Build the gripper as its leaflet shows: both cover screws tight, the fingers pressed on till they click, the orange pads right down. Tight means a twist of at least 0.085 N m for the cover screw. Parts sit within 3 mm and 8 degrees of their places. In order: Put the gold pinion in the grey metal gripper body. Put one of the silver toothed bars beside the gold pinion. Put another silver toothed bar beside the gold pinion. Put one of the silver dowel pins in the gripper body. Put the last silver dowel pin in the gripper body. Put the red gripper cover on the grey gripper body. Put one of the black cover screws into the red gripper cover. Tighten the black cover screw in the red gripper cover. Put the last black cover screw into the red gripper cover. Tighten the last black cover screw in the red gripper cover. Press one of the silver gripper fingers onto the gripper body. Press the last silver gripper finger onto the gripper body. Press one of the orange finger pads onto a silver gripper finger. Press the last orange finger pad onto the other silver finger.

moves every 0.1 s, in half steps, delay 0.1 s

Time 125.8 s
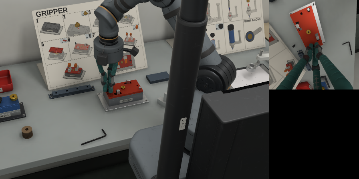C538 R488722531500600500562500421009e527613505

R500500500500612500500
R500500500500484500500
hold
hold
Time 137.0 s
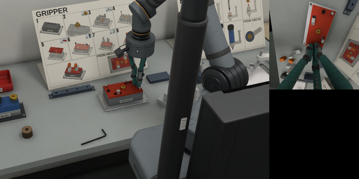C538 R515722541500600500405500531008e545610509

R500502500500608500500
R500502500499608498500
R500502500499608498500
R500502500500606500500
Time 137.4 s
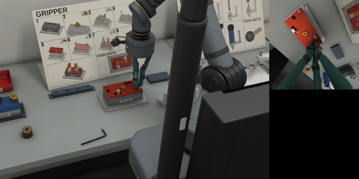C538 R515722541500600500458500591008e544609509

R500502500502586499500
R500502500499562498500
R500502500499534498500
hold
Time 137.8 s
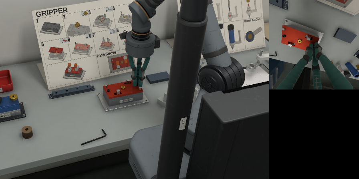C538 R515722541500600500514500599008e544609509

hold
hold
R500502500500500500510
R500502500500500500506
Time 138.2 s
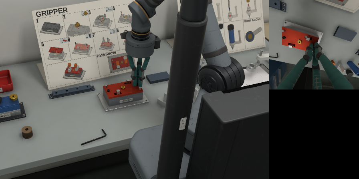C538 R515722541500600500516500599009e544609509

hold
hold
R500492500500482500500
R500480500500450500500
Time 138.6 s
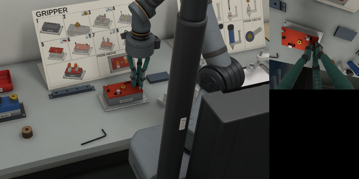C538 R515722541500600500514500599014e543609509

R500478500500428500500
R498488501501422502500
R500498500500416500500
R500500500500404500500
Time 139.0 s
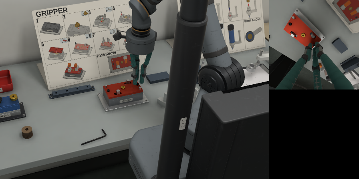C538 R515719541500600501463499593014e545608507

R500500500498394501500e508504498
R500500500498390501500
R502500499500390500500
R498500501500390500500
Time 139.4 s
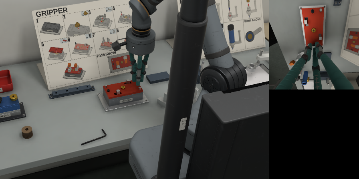C538 R515719541500600500408500539014e546608507

R500500500500390500500
R501500502498390501500
R501500502498390501500
R500500500500390500500
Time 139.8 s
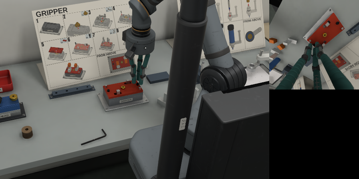C538 R515719541500600500409500459014e546608507

R500500500501390502500
R500500500498390501500
R500500500498390501500
R500500500500390500500
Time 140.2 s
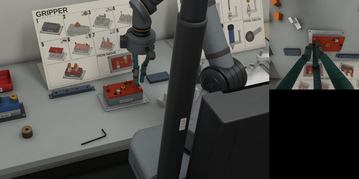C538 R515719541500600500468500405014e546608507

R502500499500390500500
R500500500500390500500
R500500500500390500500e505506497
R500500500500390500500
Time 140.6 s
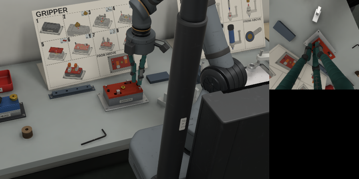C538 R515719541500600500548500412014e546608507

R500500500500390500500
R498502501498390501500
R500502500498402501500
R502500499501424502500
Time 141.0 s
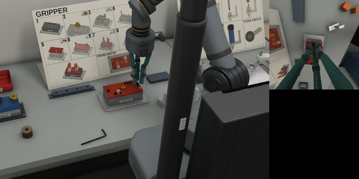C538 R515719541500600499597500475014e546609507

R502504499501436502500
R500516500500436500500
R498518501500450500500
R498510501500476500500
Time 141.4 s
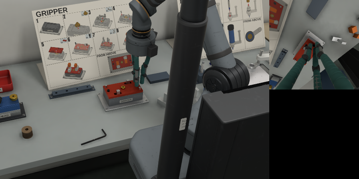C538 R515721541500600500597500524014e546610508

hold
hold
R500500500
R500500500500502500486
R500500500500504500500
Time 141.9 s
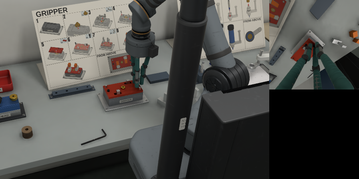C538 R515722541500600500596500529014e545610508

R500502500500520500500
R500502500500548500500
R500502500500576500500
R500502500499598498500
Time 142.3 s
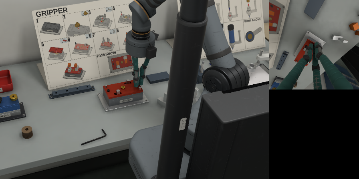C538 R515722541500600500600500505009e545610508

R500502500499610498500
R500502500500612500500e505502497
R500502500500612500500
R500502500500614500500
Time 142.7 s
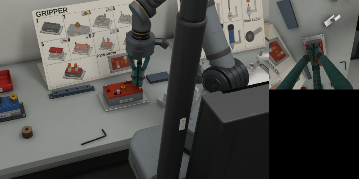C538 R515722541500600500572500431008e545610508

R500502500499614498500
R500502500499612498500
R500502500500612500500
R500502500500614500500
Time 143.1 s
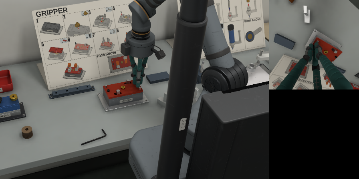C538 R515722541500600500496500400008e545610508

R500502500500614500500e503506501
R500502500500612500500
R500502500500612500500
R500502500500614500500
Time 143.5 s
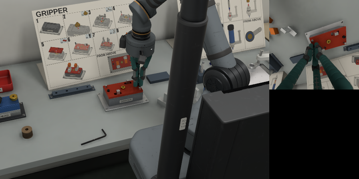C538 R515722541500600500423500436008e545610508

R500502500500614500500
R500502500500612500500
R500502500499612498500
R500502500499614498500
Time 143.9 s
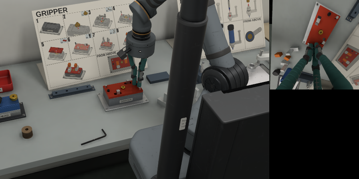C538 R515722541499600500401499516008e545610508

R500502500501614497500
R500502500502612499500
R500502500500614500500e505502497
R500502500500614500500
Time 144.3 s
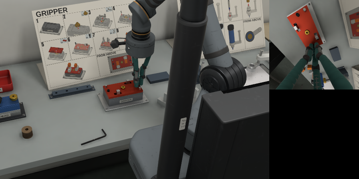C538 R515722541500600500447500585008e544609508

R500502500500600500500
R500502500499578498500
R500502500499550498500
R500502500500522500500
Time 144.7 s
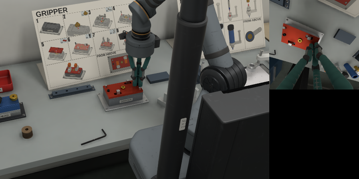C538 R515722541500600500511500599008e544610509

hold
hold
R500502500500498500510
R500502500500498500507
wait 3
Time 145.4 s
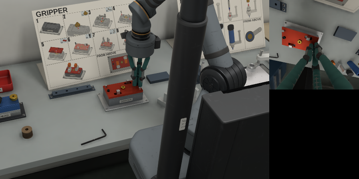C538 R515722541500600500516500599008e544609508

hold
R500498500500494500500
R501486502500466500500
R501478502500438500500
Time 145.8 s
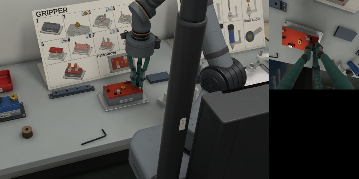C538 R515722541500600500514500599015e544610509

R500484500500424500500
R499494498500420500500
R498500501500408500500
R498500501500396500500
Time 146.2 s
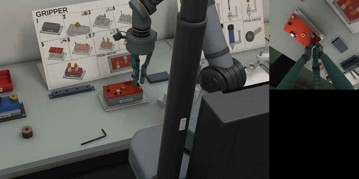C538 R515719541500600500463500593015e545608507

R500500500500392500500
R500500500498390501500
R500500500498390501500
R501500502499390503500
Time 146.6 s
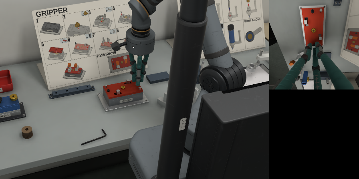C538 R515719541500600500408500538015e545608507

R500500500501390502500
R500500500500390500500
R500500500500390500500e504508500
R500502500500390500500
